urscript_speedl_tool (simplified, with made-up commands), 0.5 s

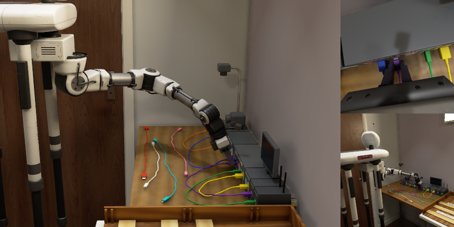R 255 679 1618, 43 90 1, 3 0 -100, 17. Base. Camera 728, 0 28 96, 100 -1 0

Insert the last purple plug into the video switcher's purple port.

speedl(in_tool([0.020, 0.000, 0.013, -0.01, 0.05, 0.00]), a=5)
rq_move(236)
set_base([0.000, 0.000, 0.000])
